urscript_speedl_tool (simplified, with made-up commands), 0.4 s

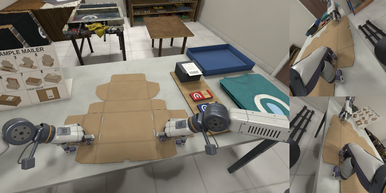R 105 555 273, -8 100 2, -98 -8 18, 26, tips 16 19 106, 16 76 108, 6 44 75, -10 40 66, -22 39 60. L -253 554 252, 8 100 4, -91 8 -40, 26, tips 16 -18 107, 16 -75 108, 6 -44 75, -10 -40 66, -21 -39 59. Base. Head -12 46. Camera 552, 0 72 69, 100 0 0

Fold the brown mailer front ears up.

right: speedl(in_tool([-0.013, 0.020, 0.002, 0.00, 0.00, 0.00]), a=5)
right: rq_move(184)
right: set_thumb([0.000, 0.000, 0.000])
right: set_index([0.000, 0.000, 0.000])
right: set_middle([0.000, 0.000, 0.000])
right: set_ring([0.000, 0.000, 0.000])
right: set_little([0.000, 0.000, 0.000])
left: speedl(in_tool([-0.007, -0.018, 0.002, 0.00, 0.00, -0.01]), a=5)
left: rq_move(185)
left: set_thumb([0.000, 0.000, 0.000])
left: set_index([0.000, 0.000, 0.000])
left: set_middle([0.000, 0.000, 0.000])
left: set_ring([0.000, 0.000, 0.000])
left: set_little([0.000, 0.000, 0.000])
set_base([0.000, 0.000, 0.000])
set_head([0.00, 0.00])
